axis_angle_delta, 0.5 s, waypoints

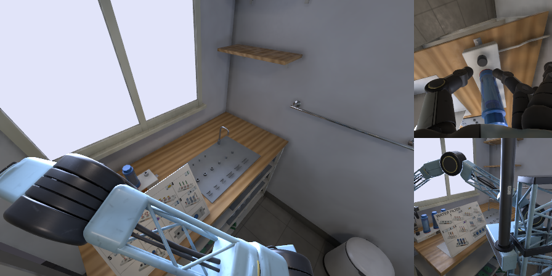R 416 749 941, 11 -10 -99, 93 35 6, 42, tips 0 -34 176, 30 124 157, 0 32 178, -30 124 157. Base. Camera 25 195 1637, 76 -8 -64, -10 -99 0

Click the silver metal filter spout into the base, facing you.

position: 0.0 0.0 2.4; rotation: -0.94 0.33 -0.05 0.1; gripper: 3.3; thumb: 0.0 0.4 0.0; index: 0.0 0.0 0.0; middle: 0.0 -0.5 0.0; ring: 0.0 0.0 -0.1
base: 0.0 0.0 0.0
